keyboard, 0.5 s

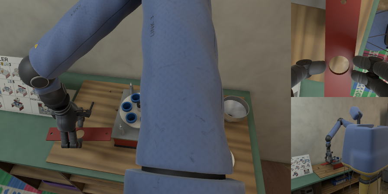R -295 733 389, 0 100 1, -3 1 -100, 46, tips 0 -36 160, 15 33 161, -15 33 161. Camera 907, -3 79 61, 100 4 0

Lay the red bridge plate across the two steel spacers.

> d73 r31 w58 k1 q32 x15 thumb 0 1 0 middle 0 -1 0
